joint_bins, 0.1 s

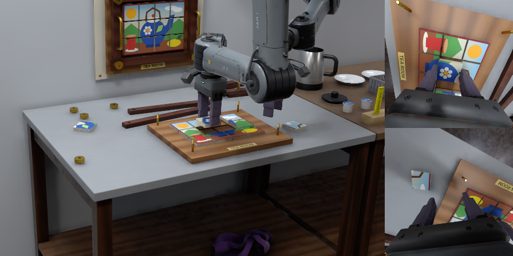R joints -6 43 -87 128 39 -83 55, 72 -116 77, 1 0 -100, 11 99 0, 64. L joints -11 6 -41 105 -38 -94 -50, 230 -2 64, 0 1 -100, 77 -63 0, 52. Torso joints 537. Base. Camera -310 1622 707, 32 -87 -37, -93 -35 3

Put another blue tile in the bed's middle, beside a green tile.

122 137 126 131 137 137 137 174 129 129 127 126 128 130 129 115 128 128 128 128
